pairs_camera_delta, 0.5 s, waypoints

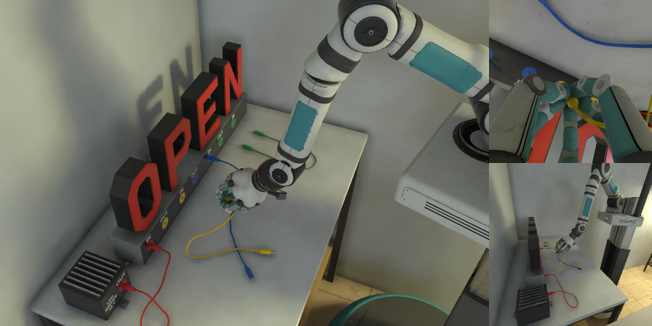R -50 97 1372, -60 34 72, -68 27 -69, 7, tips 0 -12 143, 11 -5 143, 6 10 143, -7 9 142, -11 -4 142. Base. Camera 1117, 0 -72 -70

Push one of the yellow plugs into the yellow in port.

position x=-28 y=+5 z=+16 rotation rx=+28.3 ry=-18.6 rz=-7.1 grip=-7 thumb thumb_x=+0 thumb_y=+13 thumb_z=-8 index index_x=-20 index_y=+8 index_z=-15 middle middle_x=-12 middle_y=-17 middle_z=-15 ring ring_x=+12 ring_y=-16 ring_z=-14 little little_x=+19 little_y=+6 little_z=-14 | base forward=+0 left=+0 turn_left=+0.0
